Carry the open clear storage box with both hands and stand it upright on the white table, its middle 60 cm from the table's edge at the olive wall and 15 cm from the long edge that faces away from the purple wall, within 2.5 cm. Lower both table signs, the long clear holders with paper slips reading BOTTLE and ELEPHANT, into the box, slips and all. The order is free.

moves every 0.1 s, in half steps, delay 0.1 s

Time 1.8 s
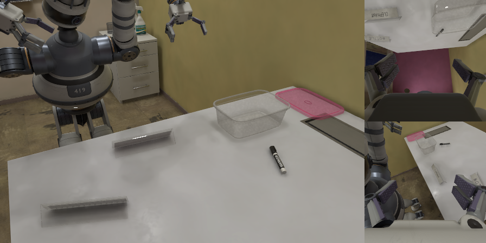C532 R397569480581557513507513401120e298576458 L509581531529558424595494532120e453537521

hold
L500502500
L497506495501502504500
L494516486502504513500
L489528476506508523500e506504495
L483538468507512531500e506504495
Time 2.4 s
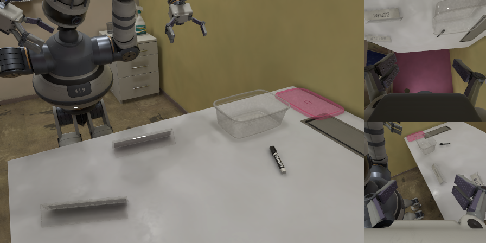C532 R397569480581557513507513401120e298576458 L508582530527560424595497531120e453537520

L474548461509516538500e508506494
L467556457513518546500e514510489
L458564454519522554500e514512488
L447568453526524560500e515514486
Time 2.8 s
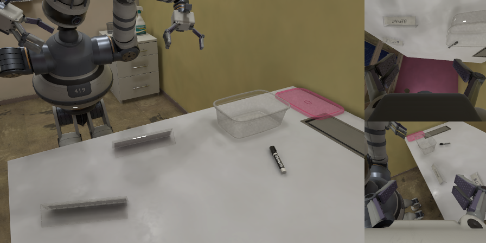C532 R397569480581557513507513401120e298576458 L504591523504568427596519522120e455538519

L437572454531526564500e515516484
L425570457537528565500e516516482
L417568463541532565500e517518480
L409564468548536563500e515522477
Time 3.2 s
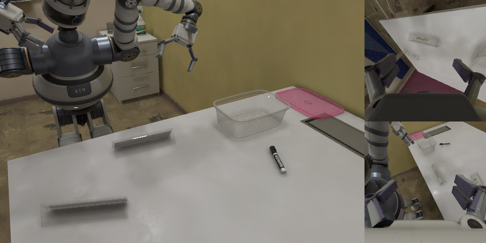C532 R397569480581557513507513401120e298576458 L492604514463574444584553514120e458541515

L407558476554540558500e513524479
L407550484555546552500e511524478
L409542491558550545500e511524478
L413536497555554538500e508522480
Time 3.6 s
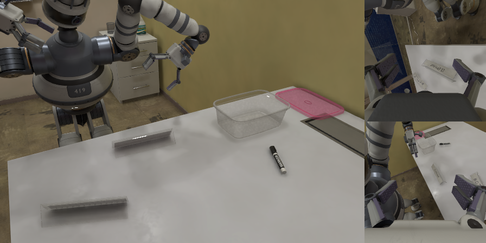C532 R397569480581557513507513401120e298576458 L475616509425564484562577518120e460546511

L420530501553558526500e508520481
L430524502545564518500e505520483
L449520501532570505500e502514486
L470522497516578496500e503512490
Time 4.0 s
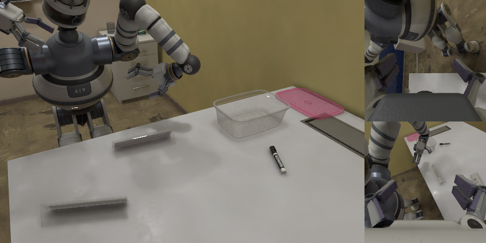C532 R397569480581557513507512401120e298576458 L459622509418545535554580525120e461550507

L494522486497584489500e503504497
L517524465479586485500e504502501
L533522439463584483500e503496505
L538516415453580482500e503492509
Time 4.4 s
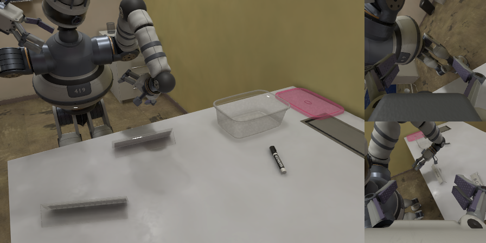C532 R397569480581557513507513401120e298576458 L457627506451547574565576494120e461552505

L536506396448572480500e501488511
L528496387445564481500e501488511
L520484385446554484500e501488511
L513476393452546486500e501490511
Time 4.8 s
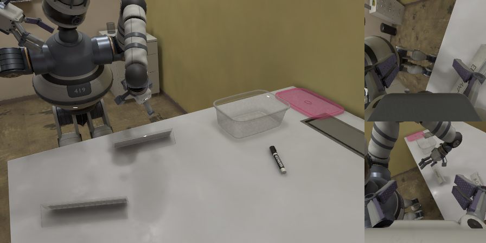C532 R397569480581557513507513401120e298576458 L463628487496574567557557441120e462551507

L507470406458536487500e501490511
L502472423465528492500e502492509
L501474442473518494500e502492509
L500484465482512497500e501496504
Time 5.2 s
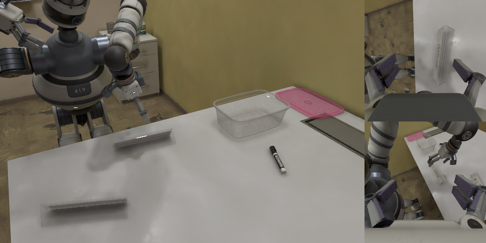C532 R397569480581557513507513401120e298576458 L465623469517589542541532415120e462549508

L501492484
hold
hold
hold
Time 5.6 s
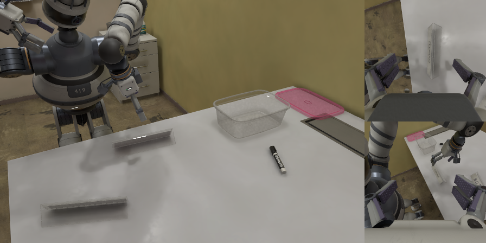C532 R397569480581557513507513401120e298576458 L465621464520592534537525410120e462549509

L500522500497500497464
L499546498491500495500
L499570496484500491500
L498576493480500490500
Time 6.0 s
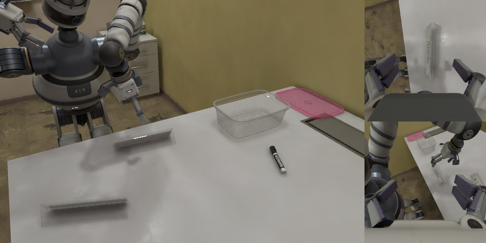C532 R397569480581557513507513401120e298576458 L465626464522593530537521410117e461549508

L500564494480500492500e496498499
L499544496485500495500
L501524498490500497500
L500512500
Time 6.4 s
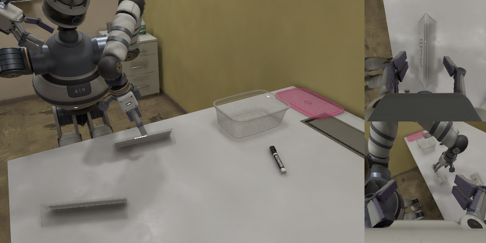C532 R397569480581557513507513401120e298576458 L464637463527594521538509408084e460549508

hold
hold
L507528504
L516558509
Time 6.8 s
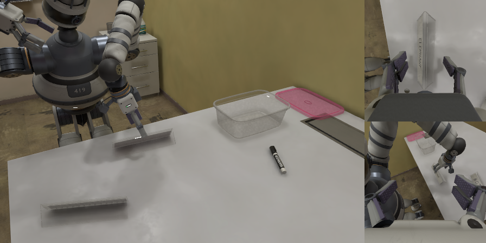C532 R397569480581557513507513401120e298576458 L465639462528594519538507408084e460549508

L521580515
L523578515e517530480
L517566513e516528482
L514546510
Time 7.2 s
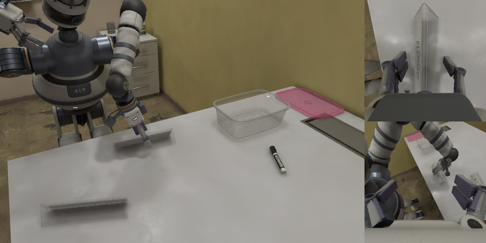C532 R397569480581557513507513401120e298576458 L468653465527594519538508408084e462553504

L507524504
hold
hold
hold
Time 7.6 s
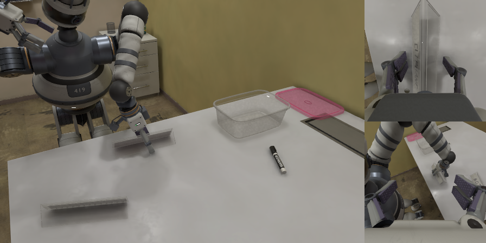C532 R397569480581557513507513401120e298576458 L470657466528594518538507408084e463556503

L501502502502500501466
L501500502
hold
hold
hold
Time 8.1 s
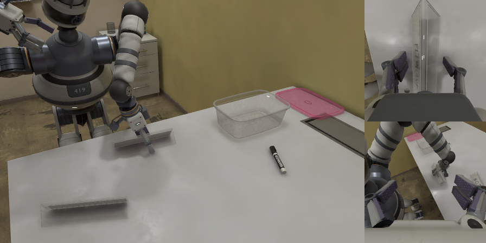C532 R397569480581557513507513401120e298576458 L470657466528594518538507408084e463555503

hold
hold
hold
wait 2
R511506497506504502460 L499476504
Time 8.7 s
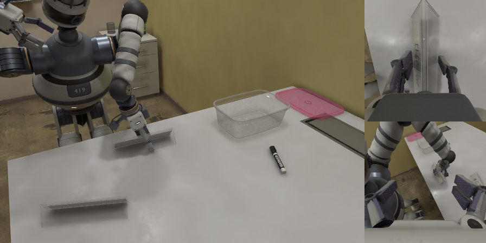C532 R397569480581557513507513401120e298576458 L470656465528594517538506408061e463555503

R523512494514510502460 L501444504
R529516494524516505460 L510406503
R526518495530522505500 L521392506e516456551
R527518494534524506500 L545392511e529462557
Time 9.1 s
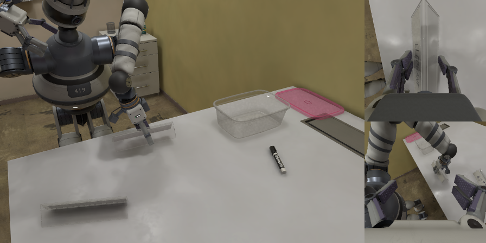C532 R400571479581558514502521402120e300575457 L470647466528594518538507408061e463550507

R529518494534526506460 L568408516502498501500e538472553
R529516494534526506460 L592430521502496501500e544482549
R529518494534526506466 L607452526e548492542
R527518494534524506500 L615474528501498498500e552504536
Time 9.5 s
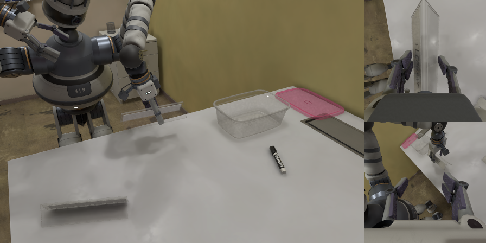C532 R406574478580558513485542411080e302574456 L482629469527595519539507408061e470544518

R529516494534524506500 L619486530501498498500e552510535
R527516494533524508500 L618496531e550516530
R529516494534526506500 L621496534501496498500e550518530
R527518494534526506500 L619498536e548520529
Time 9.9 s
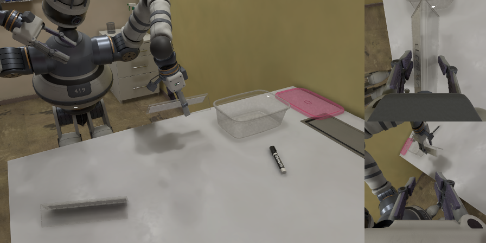C532 R412578477580559514467562429046e307571454 L507625475526595520540508409061e483547526

R527518494534526506500 L618496540e546522528
R527518494533524508500 L614498543501498498500e542524527
R529518494534524506500 L614498545e541526525
R527516494534526506500 L613498547501498498500e539528524
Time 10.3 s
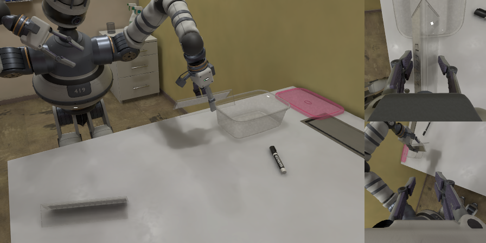C532 R417581476579559514455573448046e309570453 L526625482526595520542508410061e489550531

R527518494534526506500 L612496551499498498500e541532523
R527516494534526506500 L611498554499496496500
R529518494534524506500 L610500556
R527516494534524506500 L609506556501498498500
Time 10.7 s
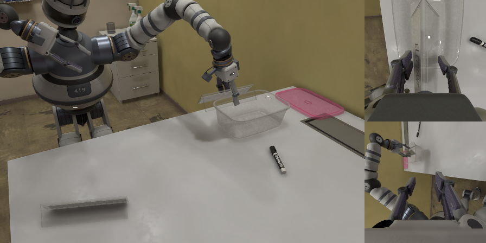C532 R423585474579559514444580478046e314567452 L550624493525595520544507410061e499558536

R527518494533524508500 L603512554501498498500
R525516493527520506500 L578522540
R523514494520514504500 L549526523
R514510496510508501500 L524522509
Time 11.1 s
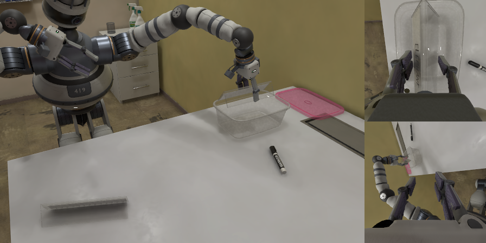C532 R428587473579560515439579500046e317566451 L566627501525595521545508411061e503565535

R509504498 L511512503
hold
R500500500500500500500
hold
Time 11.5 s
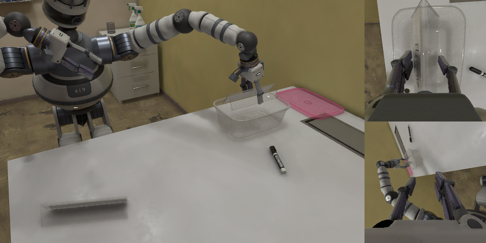C532 R430589473579560515439579506046e319565451 L570630503526594521545507411061e504568535

hold
hold
L501526498
L501554496
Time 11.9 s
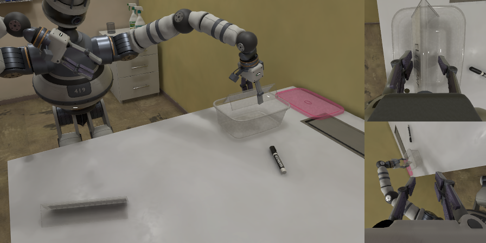C532 R430589473579560515439579506046e319565451 L570630502526594521545507411061e504568535

L502582499e514532496
L502586499e515536498
L500582500
L500572500
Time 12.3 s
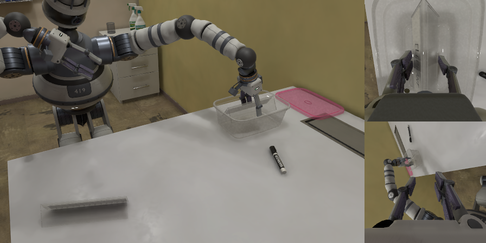C532 R430589473579560515439579506046e319566451 L570647502526594521545508411061e507575534

L500556500
L500540500
L500520500
hold
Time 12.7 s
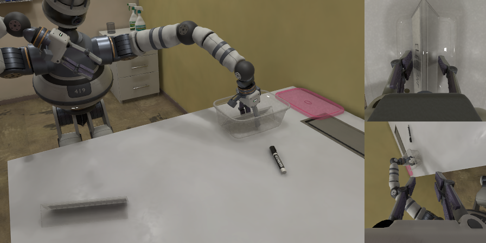C532 R430589473579560515439579506046e319566451 L570655502526594521545507411061e508578533

hold
L499502502500500500514
hold
hold
hold
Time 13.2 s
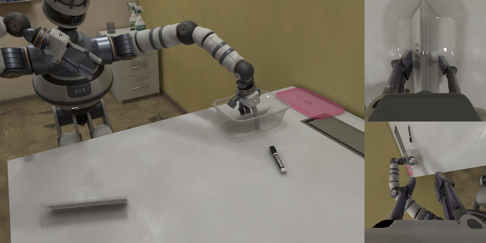C532 R429589473579560515439579506046e319566451 L570655502526594520545507411061e508578533

L500500500
hold
hold
hold
R508506500506506502500 L482484490
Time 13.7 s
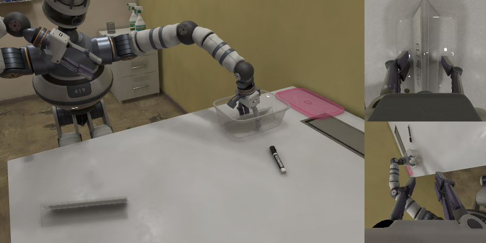C532 R430589473579560515439579506046e319566451 L570655502526594521545507411075e508578533

R516510501514512502500 L462468482
R522512503524518505500 L445454473498506499500
R522512503529522507500 L436454470496512499500e483440522
R522514503533524508500 L429464466492520498500
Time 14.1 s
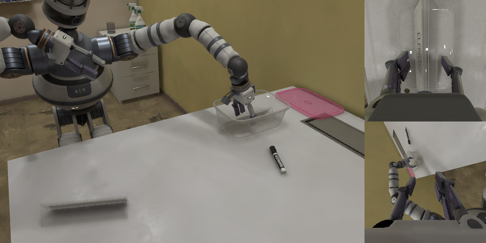C532 R433590473579560515438576520046e321564451 L563649499527594519543506410075e506572534

R522514503534526506500 L426476463490524497500
R523514501534526506500 L429490466492520498500
R523512501534526506500e523490501 L436496468496512501500
R523512501533526508500 L444500477
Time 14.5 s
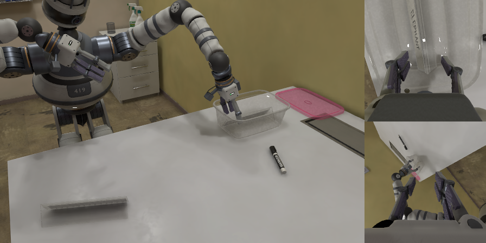C532 R437593473578560515440566546046e325561451 L549645492532594510531500405075e501561538

R522512503533526508500 L445502481499502502500
R522512503533526508500 L440500484
R520512502534526506500 L432500484e480480490
R521514500534526506500 L426500482e478478489
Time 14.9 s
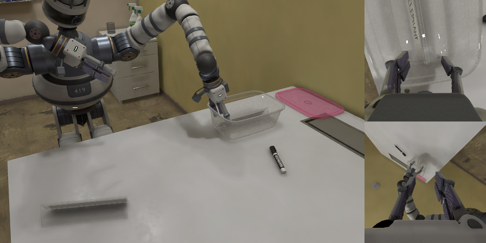C532 R442596474578561515449547572046e331558452 L536645488532594509529499404075e496555536

R522512503532524505500 L426500484e477480487
R522512503527520506500 L436500485
R520512502520516504500 L447502488
R513506500511510503500 L469500493
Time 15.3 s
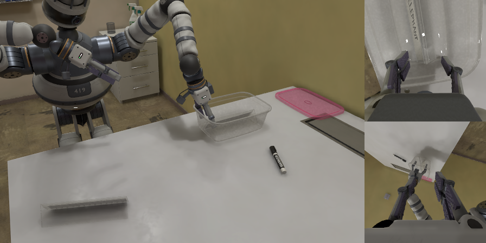C532 R446598474578561516458530586046e336555453 L524645485532594509529500404075e492551533

R506504502504504501500
hold
R500500500
hold
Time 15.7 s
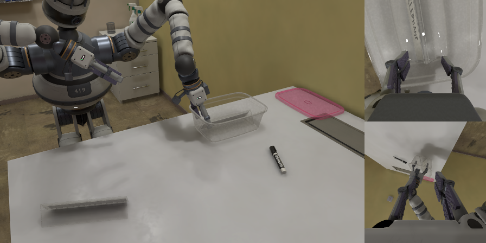C532 R447599474577561516460529587046e336555453 L522645485531595509529500404076e491551533

R506504502502502501500 L502484501
R521512506508506502500 L503456503e513498533
R534518510516512503500 L507430504500502500500e544518563
R538520512525520506500 L513420506e559538574
R539520510529524507500 L522422509500508500500e558548570
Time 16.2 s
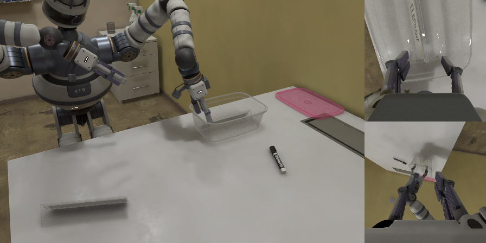C532 R450601475577561516463524590046e340554454 L522638485531595509529500404075e494551538

R537522509531526507500 L529434513498518499500e550552563
R539520510531526507500 L535446515496530499500e545554564
R538520512533526508500 L542460519496536499500e540556562
R539520510531526507500 L547472523496540499500e532554560
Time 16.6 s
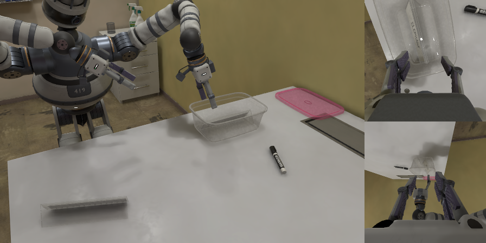C532 R458605477577562516478503597046e350550457 L527624487532595504518498402075e504561552

R537520509531526507500 L553486524496540499500e526556558
R538520512531526507500 L559492526494542498500e525564556
R538518512531526507500 L561496527494540498500e522570551
R538522512531526507500 L560498529494540498500e518568545
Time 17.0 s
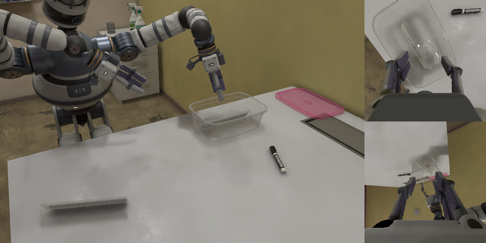C532 R465609479576562516495481598046e359549461 L537620491531595492491494401075e510572563

R537522509531524507500 L560500531494540498500e511558539
R539520510531524507500 L560498531494540498500e506548535
R539522510531526507500 L560498531494542498500e504542528
R536520511529526507500 L556498529494542498500e501532523
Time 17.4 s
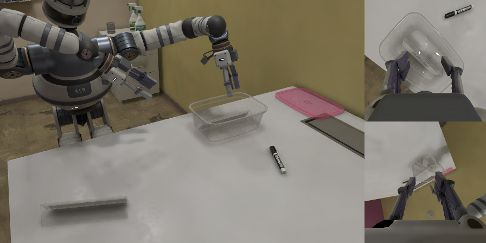C532 R473613481576563517513461591046e368550463 L549620497528594480465490407075e513583571

R536522511531526507500 L557500532494540498500e504530516
R536522511531526507500 L557498532495540496500
R539522510531526507500 L557498532495540496500
R537522509532526505500 L555500531494542498500
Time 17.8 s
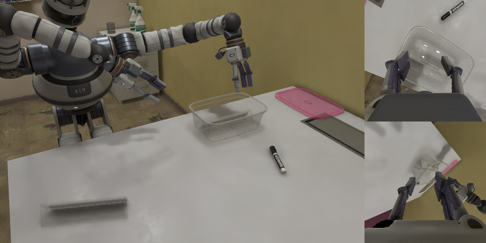C532 R481618483575564517532442575046e378552467 L561619504520593468438487423075e513589575

R537522509532526505500 L556504529494542498500
R537524509531526507500 L554516522496542499500
R537524509531526507500 L552528516494540498500
R537522509531526507500 L541538504495536496500
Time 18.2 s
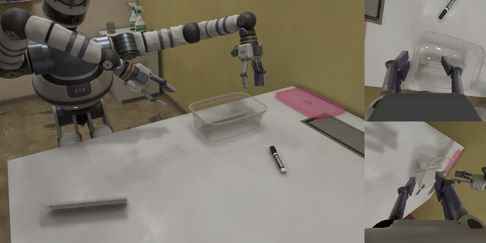C532 R487621485575564517545431557046e384555469 L570620509511591461421485441075e513588572

R535524508531526507500 L527540494497528497500
R534524510527522506500 L512534487499518498500
R529524509522518504500 L505520489
R523518507514512502500 L501508496501502498500
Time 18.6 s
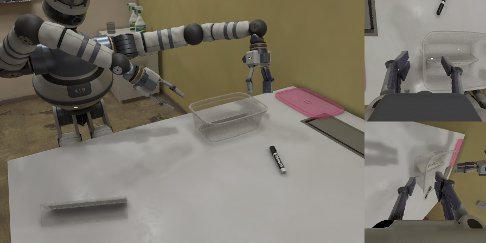C532 R495626487575564518556425534046e391560471 L576628508504590457411484458075e514588563

R513510504
hold
hold
R500500500
